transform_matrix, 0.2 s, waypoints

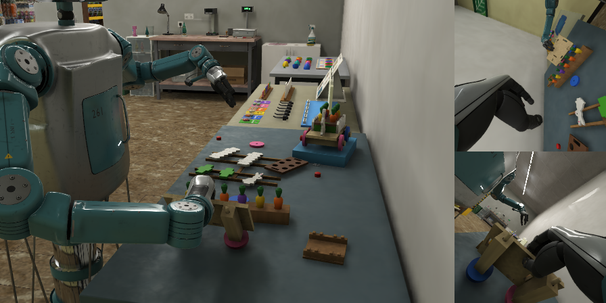R 428 -152 967, 1 71 -71, 1 71 71, 4, tips 17 43 120, 23 62 125, 6 61 124. L 393 363 1088, 57 -16 -81, -29 88 -38, 16, tips 15 -25 124, 15 -69 126, 7 -43 74. Base. Camera 643 -1042 1403, -18 93 -32, 98 19 0
right matrix: -1.000 0.011 0.014 0.428 0.018 0.708 0.706 -0.152 -0.002 0.707 -0.708 0.967; gripper: 0.004; thumb: 0.017 0.043 0.120; index: 0.023 0.062 0.125; middle: 0.006 0.061 0.124
left matrix: -0.768 -0.294 0.570 0.393 -0.453 0.878 -0.158 0.363 -0.454 -0.379 -0.807 1.088; gripper: 0.016; thumb: 0.015 -0.025 0.124; index: 0.015 -0.069 0.126; middle: 0.007 -0.043 0.074
base: 0.000 0.000 0.000

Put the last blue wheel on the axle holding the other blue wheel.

right matrix: -1.000 0.013 0.012 0.427 0.018 0.706 0.708 -0.149 0.000 0.708 -0.706 0.970; gripper: 0.000; thumb: 0.017 0.050 0.118; index: 0.023 0.054 0.122; middle: 0.006 0.054 0.121
left matrix: -0.768 -0.294 0.570 0.393 -0.453 0.878 -0.158 0.363 -0.454 -0.379 -0.806 1.088; gripper: 0.017; index: 0.014 -0.069 0.126
